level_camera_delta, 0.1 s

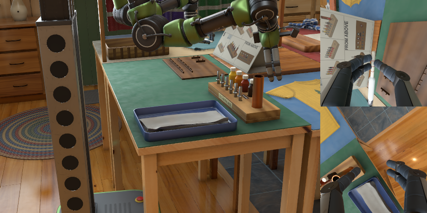R 343 372 1230, 22 98 1, -25 7 -97, 59, tips 0 -39 145, 12 37 146, -12 38 146. L 227 439 2014, 65 75 9, -72 65 -24, 3, tips 0 9 145, 12 -11 146, -12 -11 147. Base. Camera 1389, -1 36 93, 100 3 0

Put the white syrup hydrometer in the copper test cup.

R500500500500500500501t500500500i500500500m500500500 L510473468489499489497t500483492i500515493m500517492 B500500500
